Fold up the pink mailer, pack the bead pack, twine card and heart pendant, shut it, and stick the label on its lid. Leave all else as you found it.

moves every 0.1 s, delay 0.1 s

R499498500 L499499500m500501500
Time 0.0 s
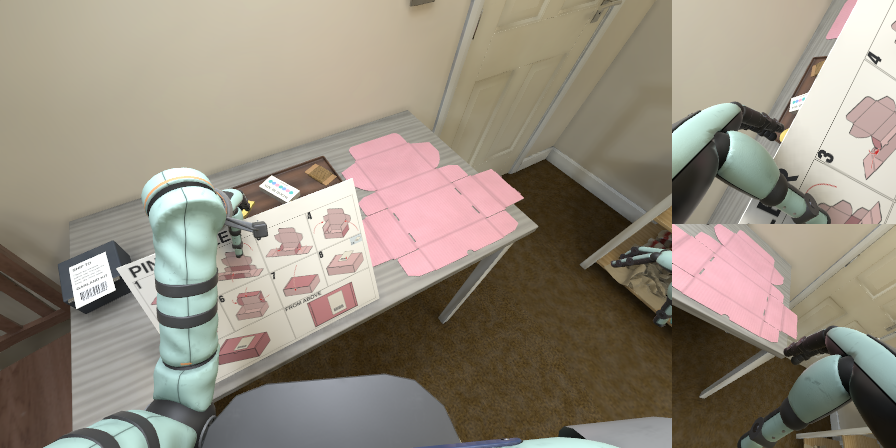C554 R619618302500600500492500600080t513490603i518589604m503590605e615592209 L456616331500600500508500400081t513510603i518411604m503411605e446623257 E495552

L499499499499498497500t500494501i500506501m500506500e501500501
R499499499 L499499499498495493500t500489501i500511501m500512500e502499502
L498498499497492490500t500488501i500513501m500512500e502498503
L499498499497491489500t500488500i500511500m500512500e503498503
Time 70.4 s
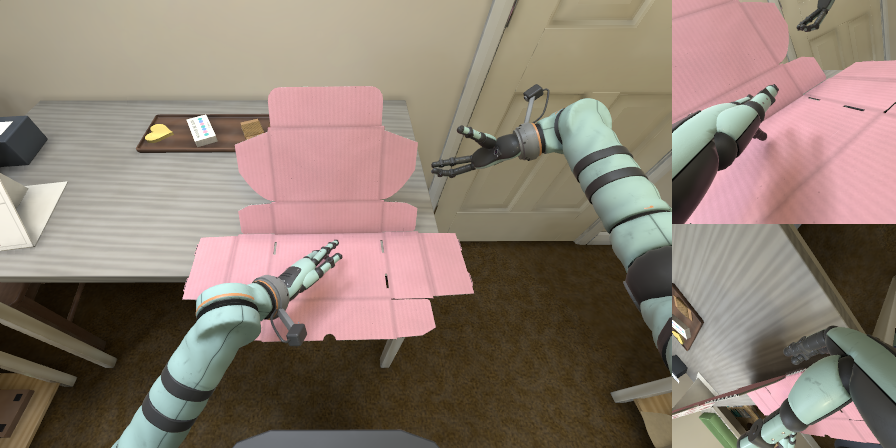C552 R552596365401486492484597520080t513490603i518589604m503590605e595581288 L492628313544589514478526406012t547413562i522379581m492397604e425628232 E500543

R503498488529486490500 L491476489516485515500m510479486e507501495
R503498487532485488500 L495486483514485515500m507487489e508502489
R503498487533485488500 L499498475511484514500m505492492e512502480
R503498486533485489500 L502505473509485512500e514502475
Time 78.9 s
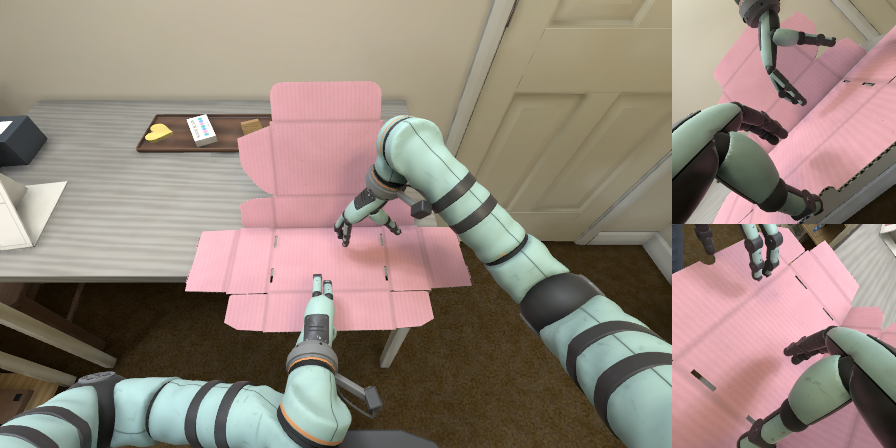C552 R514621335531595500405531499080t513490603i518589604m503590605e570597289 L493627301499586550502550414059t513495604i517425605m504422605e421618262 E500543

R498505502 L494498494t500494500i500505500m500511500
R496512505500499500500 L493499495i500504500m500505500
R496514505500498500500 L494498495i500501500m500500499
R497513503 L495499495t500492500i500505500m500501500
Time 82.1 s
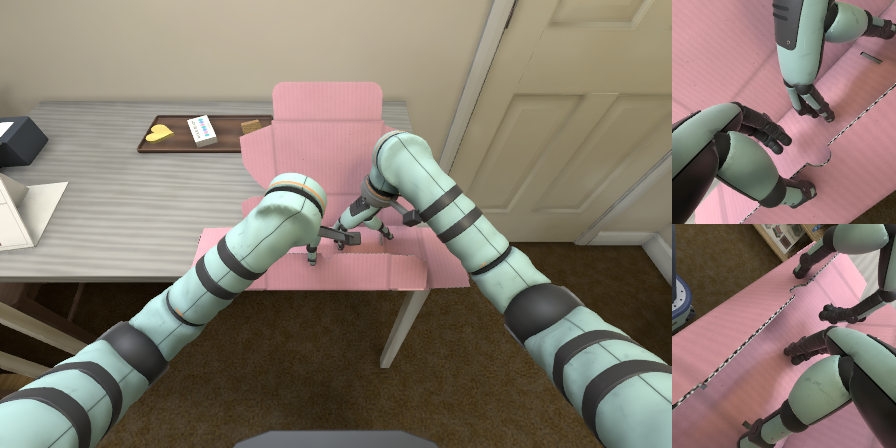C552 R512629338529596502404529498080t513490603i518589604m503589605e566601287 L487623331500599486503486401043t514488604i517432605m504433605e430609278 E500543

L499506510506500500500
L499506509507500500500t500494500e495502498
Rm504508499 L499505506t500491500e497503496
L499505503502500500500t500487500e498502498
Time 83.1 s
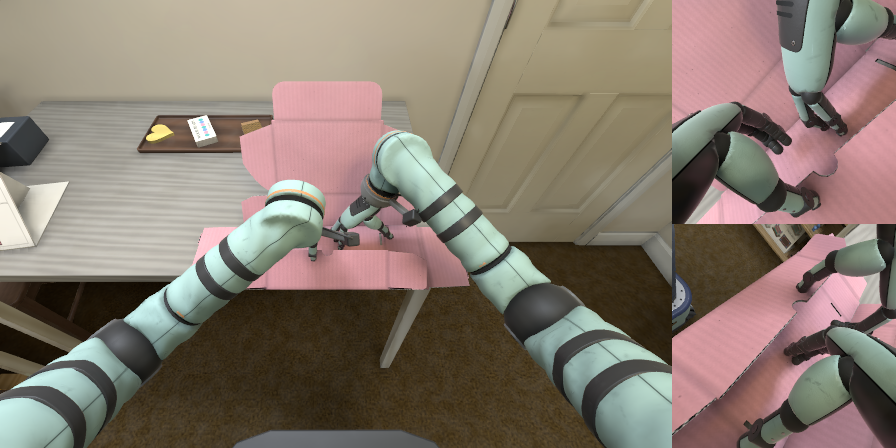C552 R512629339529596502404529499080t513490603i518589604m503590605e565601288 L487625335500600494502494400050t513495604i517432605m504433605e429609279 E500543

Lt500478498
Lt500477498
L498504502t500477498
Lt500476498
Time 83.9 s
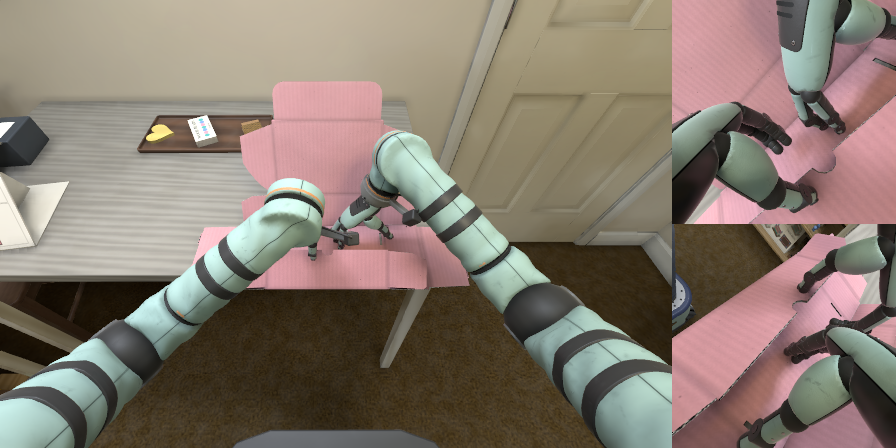C552 R512629338529596502404529498080t513490603i518589604m504591605e565601288 L487624332501599488502488401040t513485605i517432605m504433605e431610278 E500543

L499491480491501500500t500487497e508502497
Rm502506500 L500493483493500501500t499501500i500494500m500494500e501498502
L500496488495500501500t499515503i500489500m500489500e499497504
Rm502505500 L499498491495500500500t499526504i500484500m500484500e497496505
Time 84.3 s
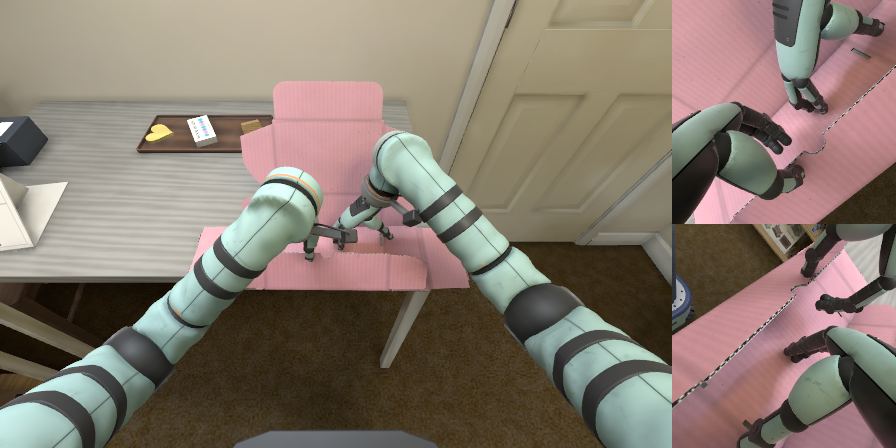C552 R512629338529596502404529498080t513490603i518589604m505590605e566601287 L487621324501597476501476403031t513473603i517429605m504429605e433610277 E500543

L499498492494501500500t500532501i500487500m500483500e495494506
Rm502505500 L500499492494501500500t500529496i500491499e493492508
Rm501505500 L500499493495500500500t501522494i500495499e492491508
L499500495495500500500t500507498e493492507
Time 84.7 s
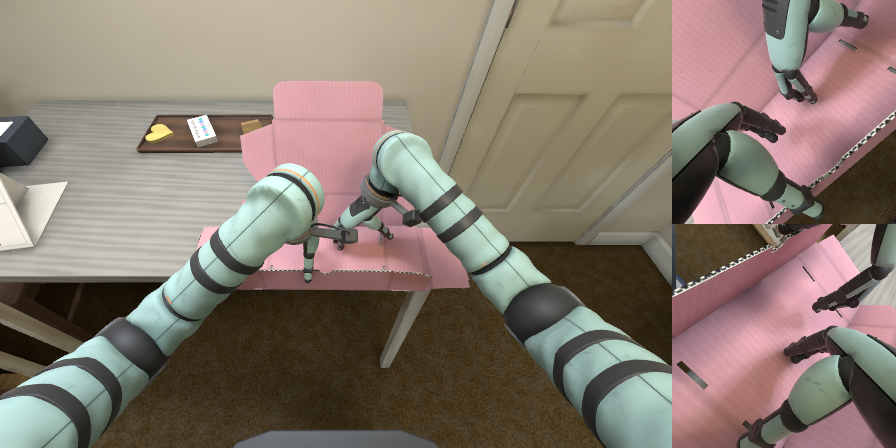C552 R512629338529596502404529498080t513490603i518589604m505590605e566601287 L487621321500595469500469405080t512506605i518414605m503412606e431608279 E500543

L499501496496500500500t500499501e494493506
L500502497497500500500e495495504
Rm501505500 L500503498498500500500e497497503
L500504500e497499501
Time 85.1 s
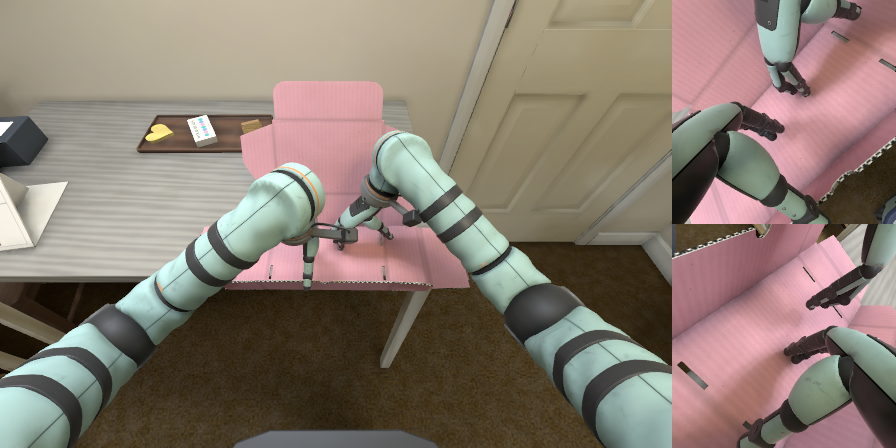C552 R512629338529596502404529498080t513490603i518589604m504590605e566601287 L487622319500593464500464407081t513511603i518412605m503410605e427605282 E500543

L499505501499500500500e498500500
L499505502e498500499
Rm501505501 L500506502e498500499
L500507502t500495502e498501499
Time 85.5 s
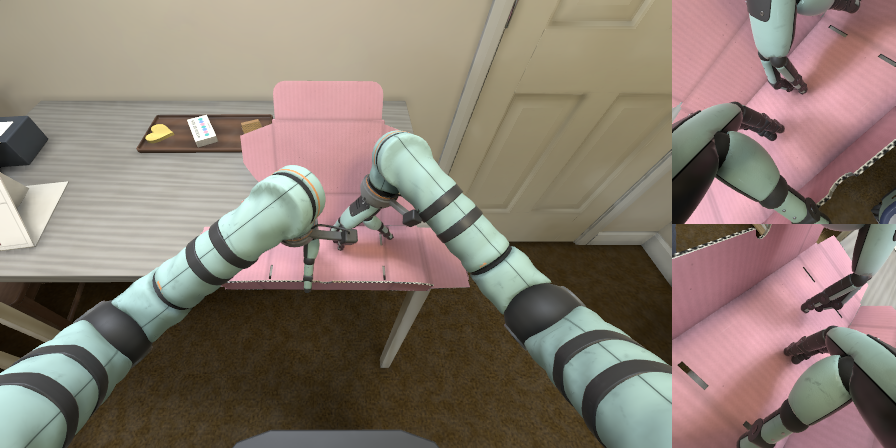C552 R512629338529596502404529498080t513490603i518589604m504590605e566601287 L487624320500593462500462407081t513515601i518412605m503410605e426604283 E500543

L500508503t500493503e498502498
L499510503t501491504e499504496
R501505499 L499513503t501486505
R503497500 L499512502t501482507
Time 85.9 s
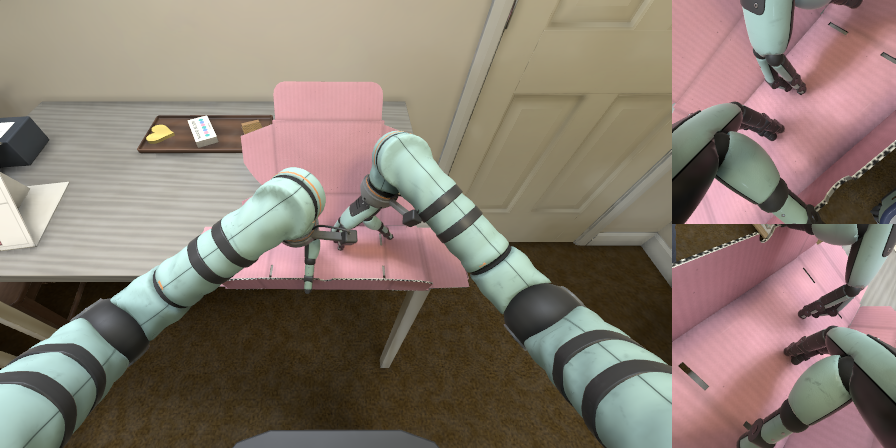C552 R512629338529596502404529498080t513490603i518589604m503590606e565601288 L487627322500592462500462408081t512525597i518412605m503410605e426604283 E500543

R506488500m502504499 Lt502474511
R518487502499500498500m503502499 Lt502470512
R532489503499501500500m500498499 Lt502468511
R544493504m499496500e529499494 Lt502467510m500496500
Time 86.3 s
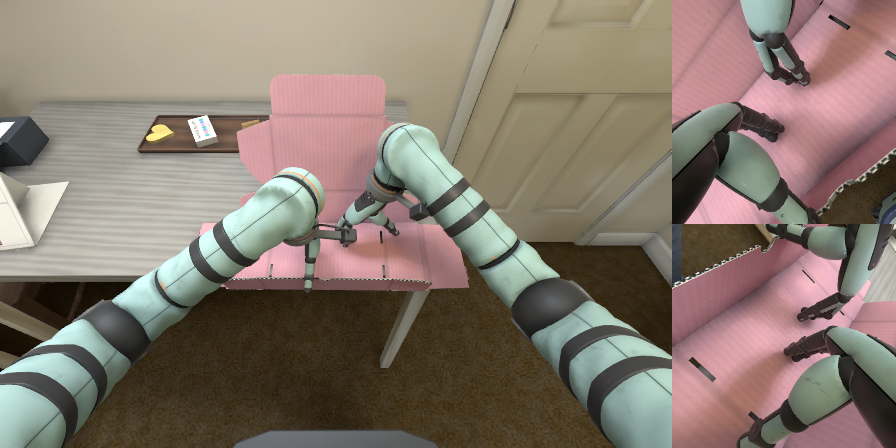C552 R516625338530595501405530498080t513490603i518589604m505594605e569599289 L487627322500592462500462408081t512524597i518412605m504414605e426604283 E500543

R550496505500501501500e530500491 Lt502467508m499495500
R552497505500502501500e531498489 Lt502468507m500494500
R552497505499502501500e529496489 Li501498499m500493500
R552497506499502501500e527495490
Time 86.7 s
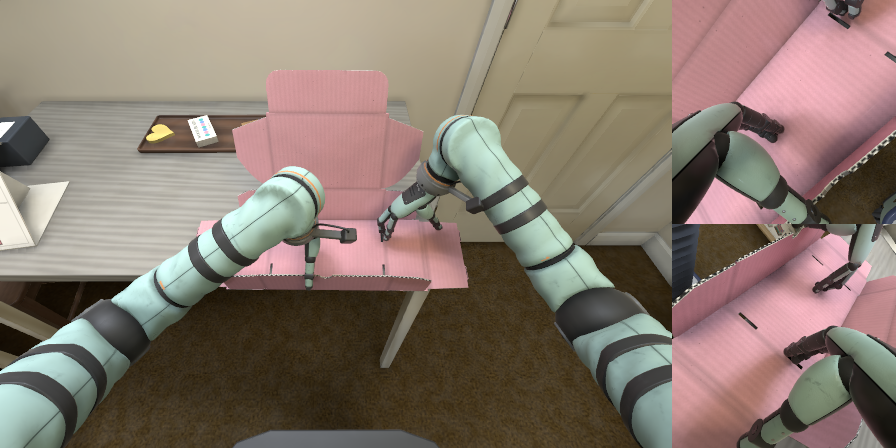C552 R538623340528596501404528500080t513489603i518589604m504590605e583598285 L487626322500593463500463407081t513512603i517412605m503414605e426604284 E500543

R551496505e525494490 Lt500490501i500498499m500496500
R543496502500501501500 Lt499500500m500494500
R533496501 Lt499506500m500493500
R518497501 Lt499511499i500497499m500493500
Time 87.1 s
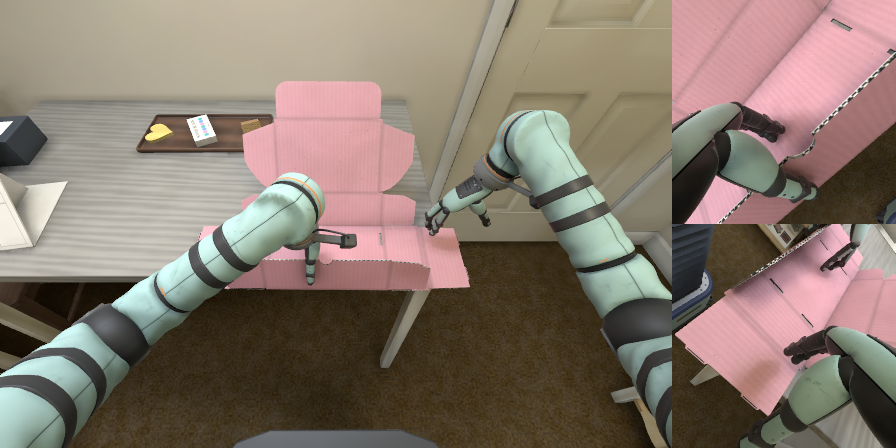C552 R559622341526597499403526502080t513489603i518589604m504590605e594596279 L486628321500593464500464407063t514489607i518414605m503413605e425605281 E500543

Lt500512498m500493500
Lt500512497m501493500
Lt500510497
Lt500508498m501492500
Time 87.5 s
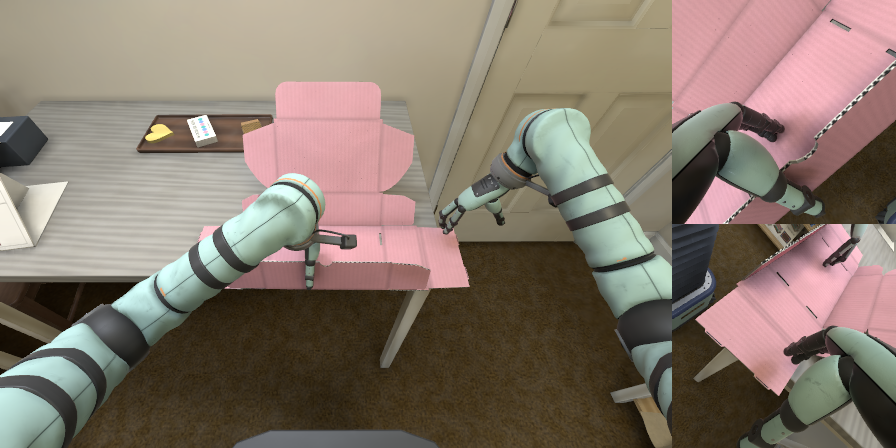C552 R564621342526597499403526502080t513489603i518589604m504590605e596595279 L487628322500593464500464407077t513502605i517412605m503412605e425605282 E500543

Lt500506498m501491499
R499500500
hold
Lm501490499
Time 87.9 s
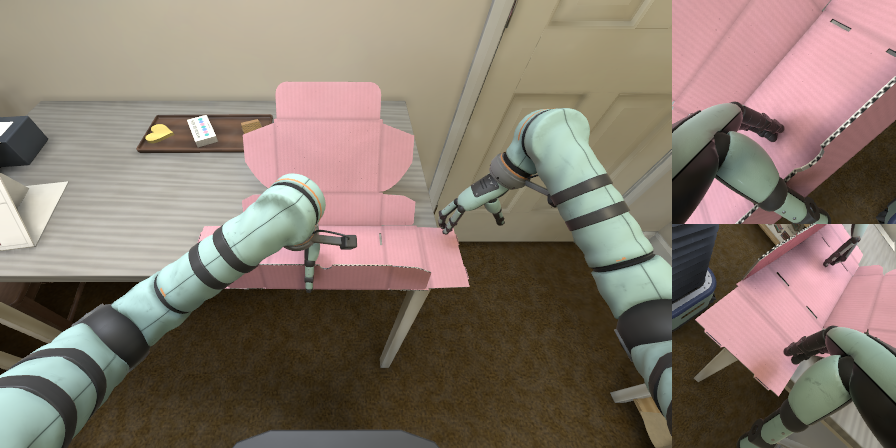C552 R564621342526597499403526502080t513489603i518589604m504590605e596595279 L487628322500594465501465406081t513511603i517412604m503412606e425605282 E500543

Lt500499501
Lt500498501
Lt500496501m501490498
Lm501490498
Rt502502501i500501499 Lt501497501m501489498
Rt524516502i501505498m500505499
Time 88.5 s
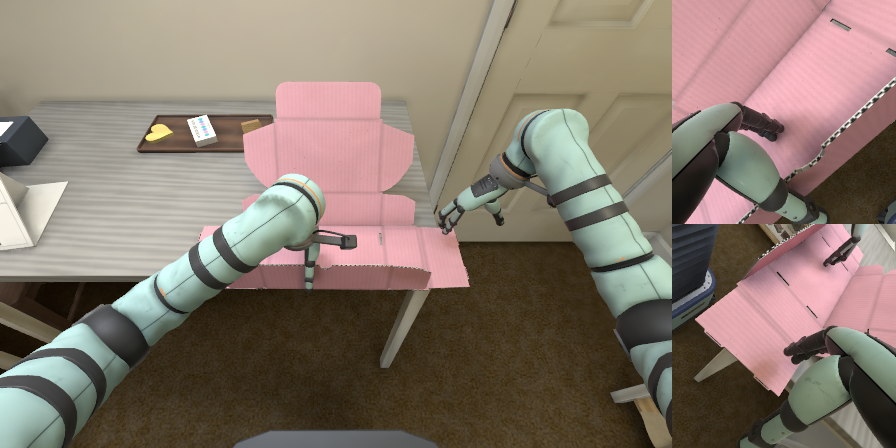C552 R564621342526597499403526502080t514490603i518589604m504590605e596595279 L487628322500594465501465406081t513508603i517412604m503412605e425605282 E500543

Rt545542493i502519489m500519495
Rt546565476i503526483m500531487 Lt500498500
Rt519575462i503524482m500530484 Lm500488498
Rt492560465i503516486m500516489
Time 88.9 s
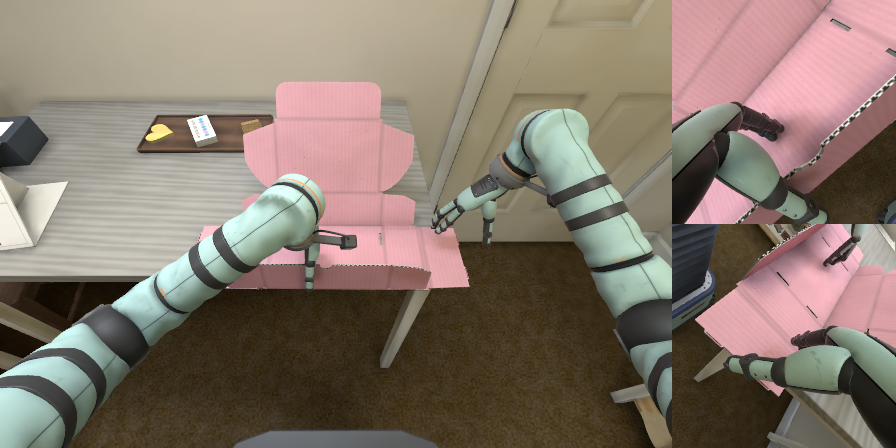C552 R564621342526597499403526502061t564538592i520607594m503615597e596595279 L487628322500593464501464407081t513507604i517412604m503412605e425605282 E500543

Rt483536478i502507493m500508492
Rt489514490i501503497m500504495
Rt493505498i500501498 Lt500500499m501487498
Rt495503500i500502497 Lt500499500
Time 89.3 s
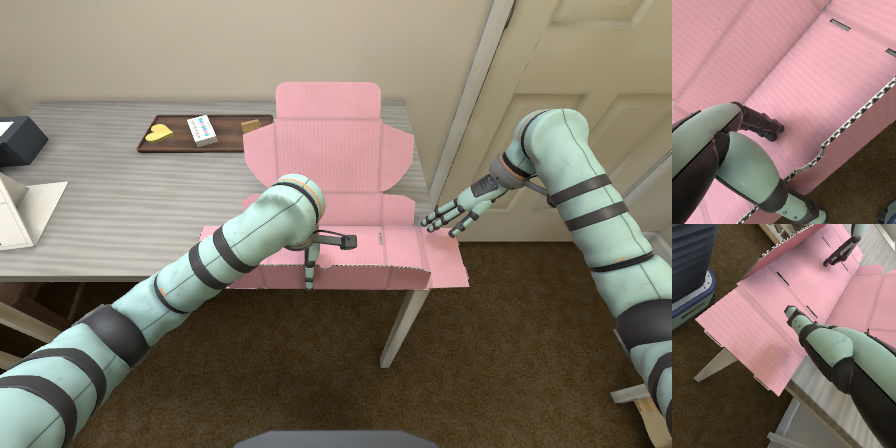C552 R564621342526597499403526502026t552585562i522619584m503628586e596595279 L487628322500594465501465406081t513507604i517412604m503412605e425605282 E500543

Ri500500499
Ri500499500 Lm501487497
Rt501500500i500503496
Rt499500500 Lm501486497
Rt499500500 Lt500499500
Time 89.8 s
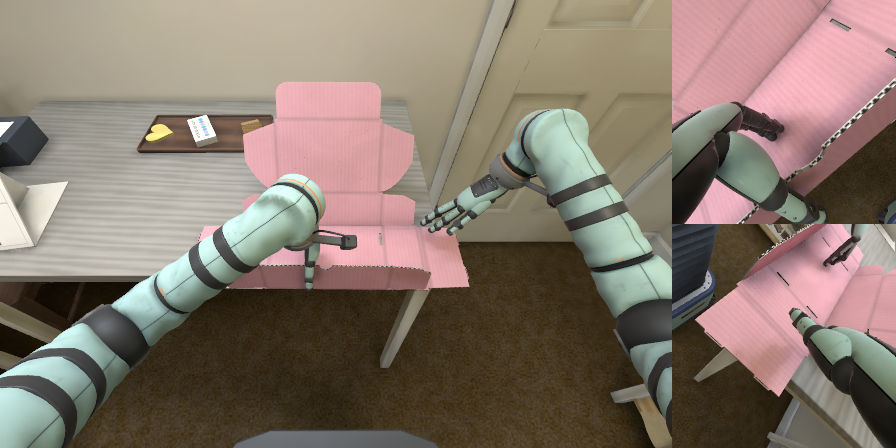C552 R564621342526597499403526502023t547587562i522616586m503629585e596595279 L487628322500594465501465406081t513506603i517412604m503411605e425605282 E500543

hold
hold
Rt498501500i500499500
hold
